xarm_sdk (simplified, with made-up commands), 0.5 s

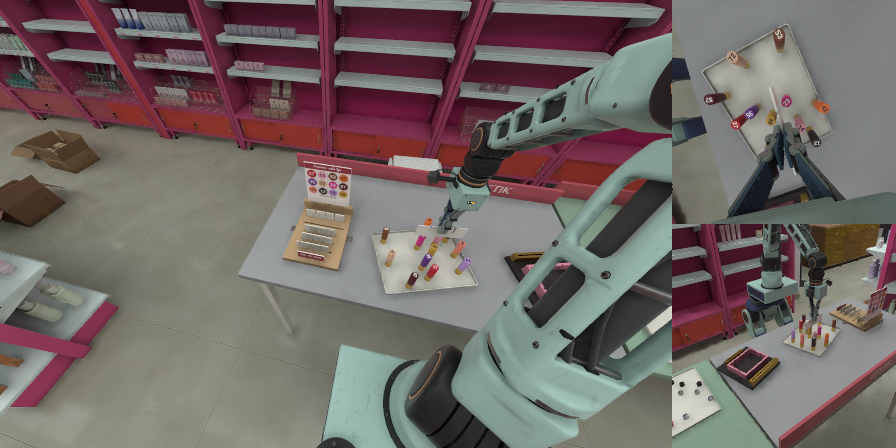R 473 -67 146, 1 0 -100, 99 13 1, 2. Base. Camera -6 152 672, 62 14 -77, 22 -98 0
arm.set_servo_cartesian([473.2, -66.8, 145.8, 179.6, 0.0, 97.3])
arm.set_gripper_position(12)
base.move(0.0, 0.0, 0.0)

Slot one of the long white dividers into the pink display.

arm.set_servo_cartesian([464.0, -189.9, 145.7, 179.9, 0.2, 100.2])
arm.set_gripper_position(0)
